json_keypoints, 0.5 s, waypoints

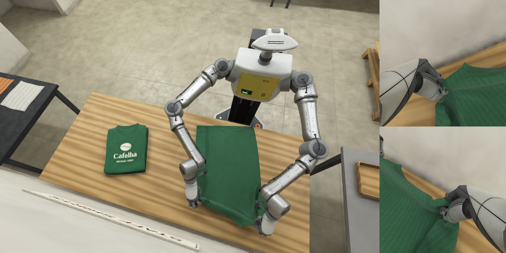R 811 -180 67, -4 26 -97, 99 15 0, 3, tips 23 70 123, 29 81 136, 7 97 135, -12 97 132. L 858 150 61, -11 -19 -98, -98 -14 14, 0, tips 18 -46 134, 27 -56 136, 6 -52 136, -11 -51 132. Base. Camera 939 -128 1220, -42 -18 -89, -28 96 -6
{"right": {"points": [815.9, -211.0, 183.1, 799.9, -181.7, 67.3, 822.4, -178.4, 67.3], "thumb": [22.7, 69.7, 122.7], "index": [29.1, 80.7, 135.6], "middle": [6.7, 96.6, 135.2], "ring": [-11.7, 96.6, 131.7]}, "left": {"points": [870.6, 172.6, 177.9, 847.8, 148.5, 62.2, 867.4, 151.3, 59.5], "thumb": [17.7, -45.6, 133.9], "index": [27.3, -55.6, 136.2], "middle": [6.1, -52.3, 135.9], "ring": [-11.0, -51.1, 131.6]}, "base": [0.0, 0.0, 0.000]}

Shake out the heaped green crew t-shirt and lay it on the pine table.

{"right": {"points": [808.8, -201.1, 164.8, 787.7, -181.5, 47.8, 807.5, -178.6, 46.5], "thumb": [26.0, 85.4, 110.0], "index": [25.4, 64.1, 132.3], "middle": [6.7, 96.0, 134.9], "ring": [-11.7, 96.3, 131.8]}, "left": {"points": [878.8, 171.1, 158.4, 849.0, 148.7, 43.9, 868.4, 151.7, 40.0], "thumb": [23.5, -86.2, 110.4], "index": [17.9, -29.2, 122.8], "middle": [4.8, -39.8, 128.0], "ring": [-11.0, -51.8, 131.5]}}
